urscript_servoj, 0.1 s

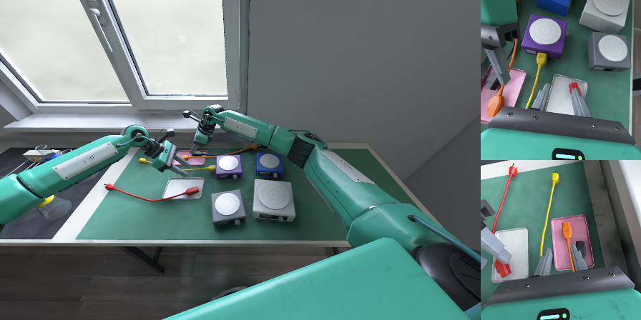R joints 74 15 -71 65 -93 66 -34, 751 30 93, 14 54 -83, 97 -24 1, 37. L joints 77 36 -82 89 -72 67 -54, 621 71 99, -11 -57 -81, -98 19 -1, 44. Torso joints 648. Base. Camera 136 -21 580, 69 -20 -70, -28 -96 0
servoj([1.2829, 0.2650, -1.2460, 1.1295, -1.6219, 1.1477, -0.5848]) # right
rq_move(170) # right
servoj([1.3505, 0.6316, -1.4367, 1.5608, -1.2646, 1.1695, -0.9506]) # left
rq_move(154) # left
set_torso([0.648])
set_base([0.000, 0.000, 0.0000])

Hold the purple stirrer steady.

servoj([1.2451, 0.4296, -1.2326, 1.3334, -1.6030, 1.1666, -0.5604]) # right
servoj([1.3570, 0.5463, -1.4550, 1.4804, -1.2677, 1.1523, -0.9508]) # left
set_torso([0.649])
set_base([0.000, 0.000, 0.0001])
